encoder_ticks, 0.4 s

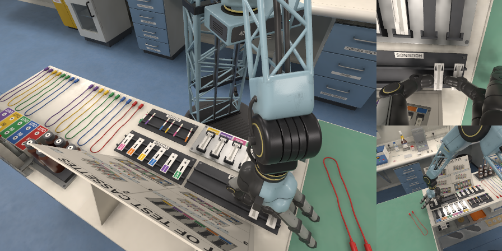R joints 39 48 16 96 -15 36 -54, 694 -325 17, 5 3 -100, 80 60 5, 20, tips 0 -23 158, 30 122 159, 0 21 160, -30 125 156. Torso joints 523. Camera 818 -538 565, -62 22 -75, 40 92 -5
2495,2595,2226,3143,1877,2459,1438,20,0,-23,158,30,122,159,0,21,160,-30,125,156,523

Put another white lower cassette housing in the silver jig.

2495,2595,2225,3143,1877,2458,1438,10,0,-18,158,30,124,157,0,16,160,-30,125,157,523
